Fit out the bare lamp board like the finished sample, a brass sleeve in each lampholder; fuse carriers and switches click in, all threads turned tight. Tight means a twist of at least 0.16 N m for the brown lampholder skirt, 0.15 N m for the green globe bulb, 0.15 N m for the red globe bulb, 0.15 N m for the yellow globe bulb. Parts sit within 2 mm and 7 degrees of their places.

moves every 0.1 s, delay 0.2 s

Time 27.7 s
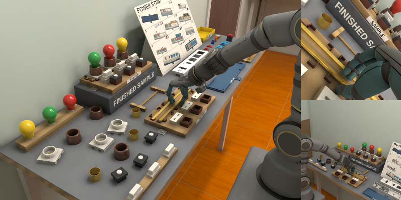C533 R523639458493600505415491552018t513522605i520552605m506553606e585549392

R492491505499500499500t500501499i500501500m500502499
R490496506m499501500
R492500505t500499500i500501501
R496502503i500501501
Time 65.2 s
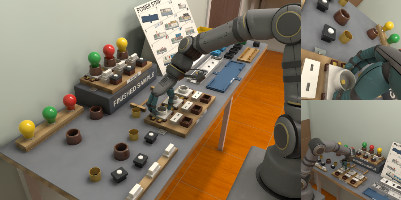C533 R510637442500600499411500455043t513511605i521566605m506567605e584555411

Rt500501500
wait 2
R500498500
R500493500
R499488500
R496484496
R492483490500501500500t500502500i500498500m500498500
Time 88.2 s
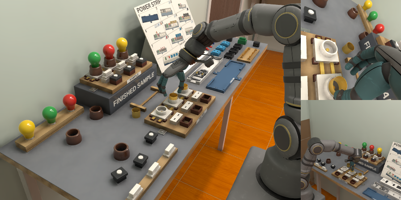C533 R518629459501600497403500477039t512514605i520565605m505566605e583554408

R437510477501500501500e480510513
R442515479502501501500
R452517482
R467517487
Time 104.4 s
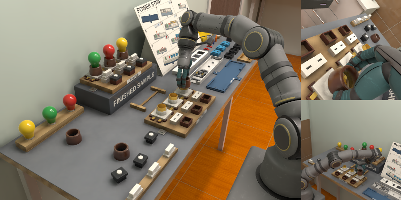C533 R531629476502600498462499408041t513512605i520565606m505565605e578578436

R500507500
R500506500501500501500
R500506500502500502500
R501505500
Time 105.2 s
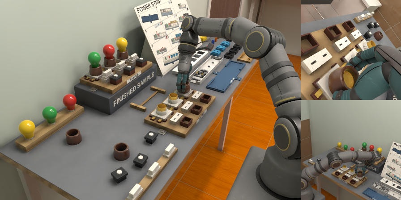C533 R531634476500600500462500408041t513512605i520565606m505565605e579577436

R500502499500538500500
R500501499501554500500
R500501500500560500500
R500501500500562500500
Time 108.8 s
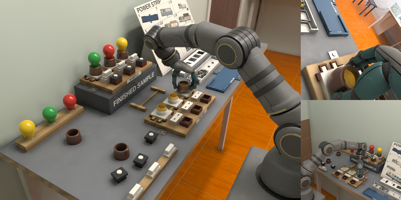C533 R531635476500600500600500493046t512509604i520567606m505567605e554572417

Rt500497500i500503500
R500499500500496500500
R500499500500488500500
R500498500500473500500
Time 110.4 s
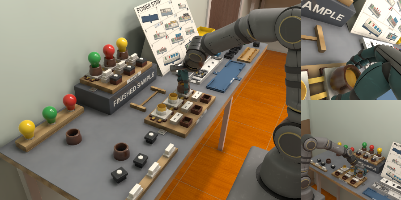C533 R531635476501600499487502599055t512505604i520573606m505573605e580551397

R500499503501461501500
R500499502500461501500
R499499501500459501500
R499499501500450501500
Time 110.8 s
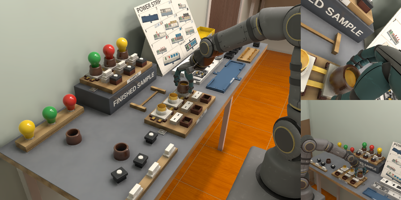C533 R531635476501600500440501580055t512505604i520573606m505573605e584551398

R499499501500439501500
R499499501500431502500
R499499501500427502500
R500499501499426502500
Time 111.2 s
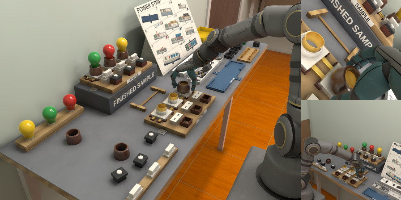C533 R531635476502600500411502545055t512505604i520573606m505573605e588553405

R501500501499426501500
R502501501499426500500
R502502500500428499500t500503500i500498500m500497500
R502503500500439499500t500506500i500496500m500495500
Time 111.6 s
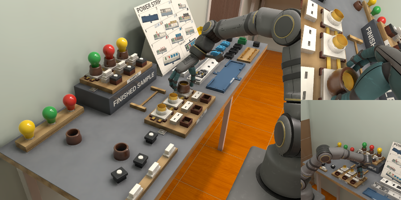C533 R530634476499600500410499457055t512505604i520573606m505573605e590562423

R502502500500453499500m500495500
R502501500500472499500t500505500i500496500m500495500
R501501500500486499500t500499500i500496500m500495500
Ri500495500m500495500
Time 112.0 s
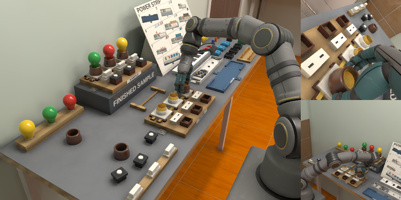C533 R531634476499600500454499411047t513509605i520570606m505568605e583575435

Ri500495500m500501500
Ri500495500m500501500
R500500500500500499500t500504500i500498500m500498500
Rt501510499i499495499m500494499
Rt501516498i499492498m500491498
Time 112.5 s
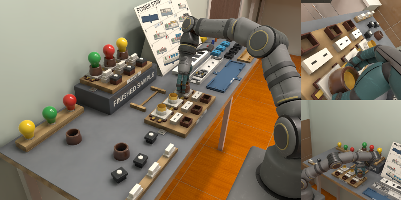C533 R531634476499600500461500408045t513508605i520565606m505567605e581578437

Rt501517498i499491498
Rt501518498i499490499m500490498
R500500501500510500500i499491499
R499500502500528500500
R500501502500545500500
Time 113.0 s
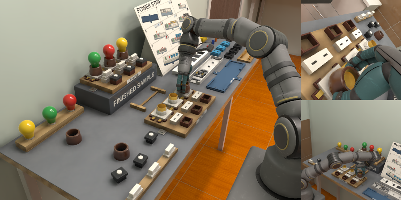C533 R531635476500600500461500408041t513511604i520564605m505565605e581578437

R500501502500556500500
R500502501500561500500
R500502501500562500500
R500502501500562500500
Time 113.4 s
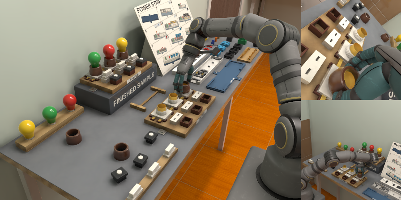C533 R531635476500600500430500429041t513511605i521564606m505565606e586571432

R501501501500562500500
R501501501500562500500
R501502501500561500500
R501502501500557500500
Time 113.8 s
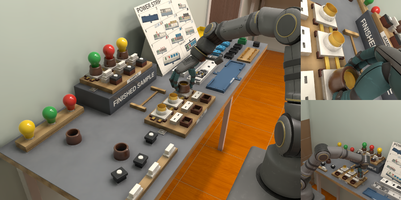C533 R530635476500600500401500489041t513511605i520564606m505565605e590559418

R501501501501551501500
R501502501501544500500
R501502500500540500500
R501502500500537500500
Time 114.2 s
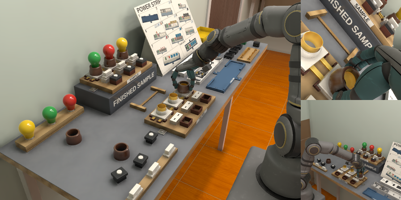C533 R530635476500600500414501550041t512511605i521564606m505565606e588553405

R501502500500536500500
R500502500500536500500
R500502500500536500500
R500502500500539500500
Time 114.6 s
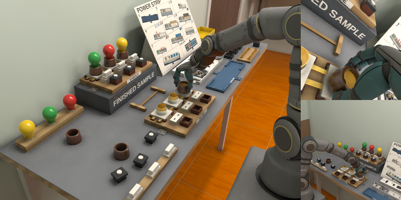C533 R531635477500600500442500582041t513511605i521564606m505565606e584551398

R500501500501542499500
R501501500501548499500
R500501500501554499500
R500501500501558499500
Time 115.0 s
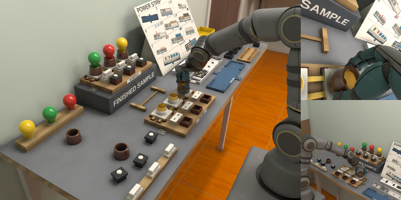C533 R531635477499600499480501598041t512511605i521564606m505565606e581551397

R500502500501561499500
R500502500500562499500
R500502500500562499500
R500502499500562499500e464529530
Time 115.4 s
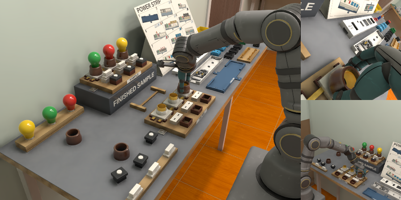C533 R531635477499600500532501595041t512511605i521564606m505565606e572554401

R500502499499562499500
R499502499499558499500
R499502499499551499500
R499502499499539499500t501509499i499495499m500495499
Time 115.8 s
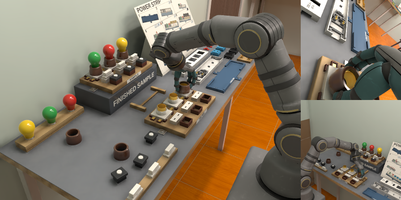C533 R531635477499600501589501546041t512511605i520564606m505565606e561562409

R499501499499527499500t500499500i500499500m500499500
R499501500499516500500i500501500m500501500
Rt500499500i500502500m500501500
R499501500500503500500t500498500i500502500m500502500
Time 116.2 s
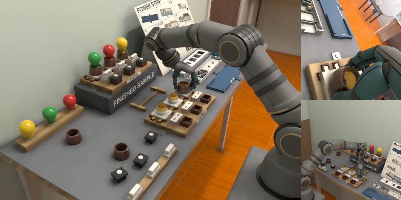C533 R531635477500600500600500499042t512510605i521565606m505566606e555571416

Rt500497500i500502500m500502500
Rt501495500i499508500m500507500
Rt501497500
R500500500i499504500m500504500
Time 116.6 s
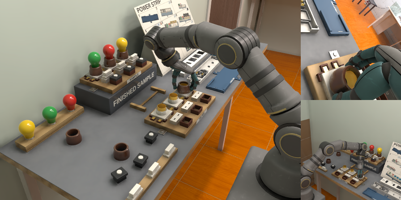C533 R531635477500600500600500492047t512508605i521567606m505568606e554572418

R500500500500498500500
R500499500500491500500m500499500
R500499500500481500500
R500498500500462500500
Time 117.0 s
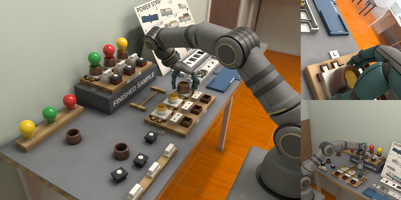C533 R531636477500600500600500492056t513505605i520574606m505574606e554572418

R500498501500445500500
R500498500500433500500
R499498500500428500500
R500499499500427500500
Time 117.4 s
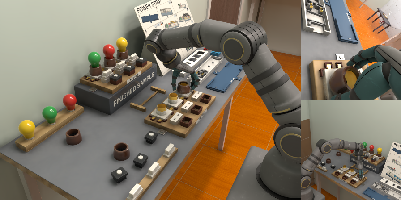C533 R531635477500600500597500525056t513505605i520573606m505573606e557566412

R499499499500427500500
R500499499500426500500
R499499499501429500500
R500499499501438501500
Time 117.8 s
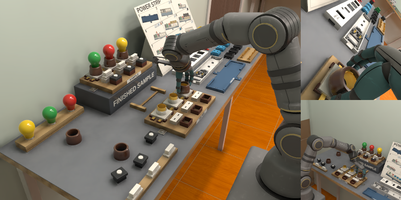C533 R531635477500600499549501587056t513505605i520573606m505573606e570555402

R500499500501448501500
R500498501501456501500
R500498502500459501500e516499506
R501498502500461501500
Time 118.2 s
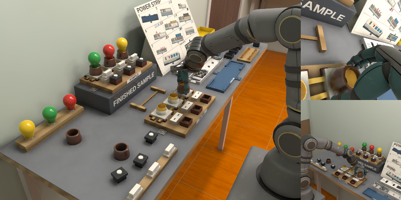C533 R531635476501600499479501598056t513505605i520573606m505573606e581551397

R501499503500461501500
R499499502500460501500
R498499502500452501500
R498499501500442501500
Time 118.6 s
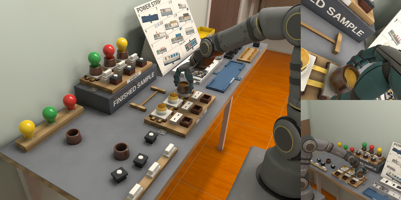C533 R531635476501600499439501579056t513505605i520573606m505573606e585551399

R499499501500432502500
R499498501500427502500e516527556
R500499501500426502500
R501500501500426501500
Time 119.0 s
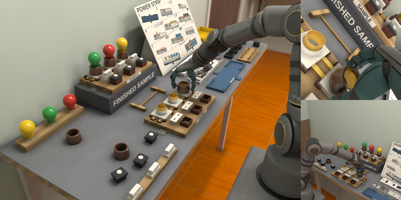C533 R531635476502600500409502542056t513505605i520573606m505573606e589554409

R502501501499426500500
R502502501499426500500i500501500m500499500
R502502501499436499500t500504500i500497500m500495500
R502502500499449499500
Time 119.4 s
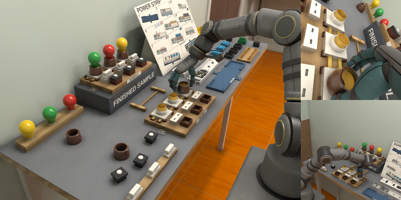C533 R530634476500600501412500453056t513505605i520573606m505573606e591565427

R502501500500467499500m500495500
R501501500500482499500t500504500i500496500m500494500
Rm500494500
Rt500504500i500496500m500499500
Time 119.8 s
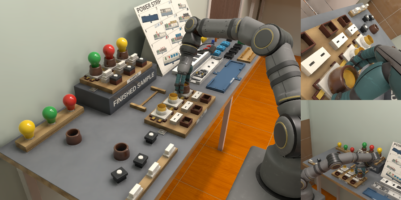C533 R531635476499600500455499411049t513508605i520571606m505568606e583578437

Rt500499500i500495500m500500499
hold
Rt500503500i500498500m500496499
Rt500511499i500496499m500493499
